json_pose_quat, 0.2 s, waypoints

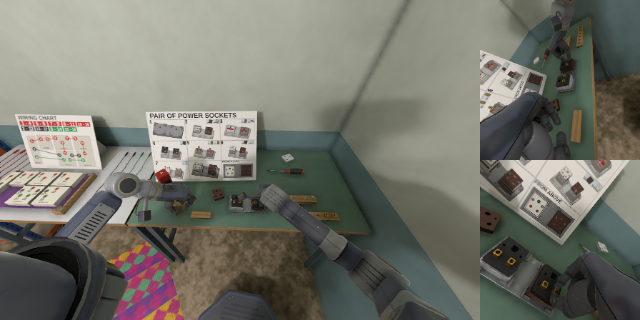R 507 -15 55, 0 0 -100, 99 13 0, 1, tips 15 34 125, 16 57 126, 7 44 71, -10 41 63, -22 39 57. L 384 280 132, 0 0 -100, -64 77 0, 4, tips 17 -33 107, 18 -61 108, 6 -43 74, -10 -40 66, -21 -39 60. Base. Camera 113 15 694, 70 12 -70, 17 -99 0
{"right": {"position": [0.507, -0.015, 0.055], "rotation": [0.001, -0.659, -0.752, 0.000], "gripper": 0.001, "thumb": [0.015, 0.034, 0.125], "index": [0.016, 0.057, 0.126], "middle": [0.007, 0.044, 0.071], "ring": [-0.010, 0.041, 0.063], "little": [-0.022, 0.039, 0.057]}, "left": {"position": [0.384, 0.280, 0.132], "rotation": [0.001, -0.342, 0.940, 0.000], "gripper": 0.004, "thumb": [0.017, -0.033, 0.107], "index": [0.018, -0.061, 0.108], "middle": [0.006, -0.043, 0.074], "ring": [-0.010, -0.040, 0.066], "little": [-0.021, -0.039, 0.060]}, "base": [0.000, 0.000, 0.000]}

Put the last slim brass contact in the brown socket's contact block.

{"right": {"rotation": [0.001, -0.659, -0.752, 0.001], "gripper": 0.004, "thumb": [0.015, 0.032, 0.125], "index": [0.016, 0.060, 0.126], "little": [-0.021, 0.039, 0.057]}, "left": {"middle": [0.006, -0.044, 0.074], "little": [-0.021, -0.039, 0.059]}}
